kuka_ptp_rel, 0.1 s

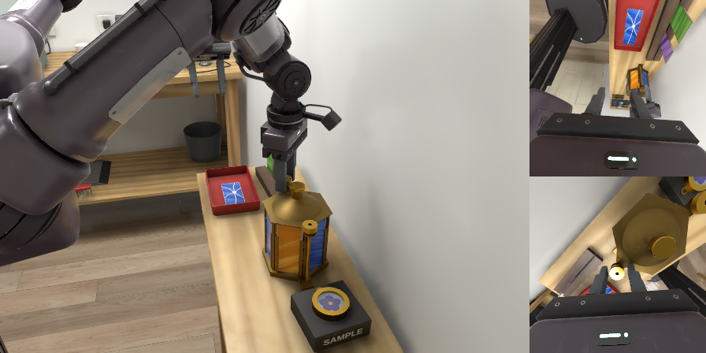R joints 127 5 -130 90 -53 36 -135, 509 -24 1001, 0 0 -100, -78 -63 0, 35. L joints 126 61 -110 102 -76 51 36, 445 196 1123, -14 -59 -80, 97 -24 0, 45. Torso joints 725. Base. Camera 148 -655 1449, 38 76 -52, 89 -45 -1

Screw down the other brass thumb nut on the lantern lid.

R: PTP_REL {A1 -0.02, A2 0.04, A3 0.02, A4 0.11, A5 0.02, A6 -0.09, A7 0.06}
R: GRIP(0.2)
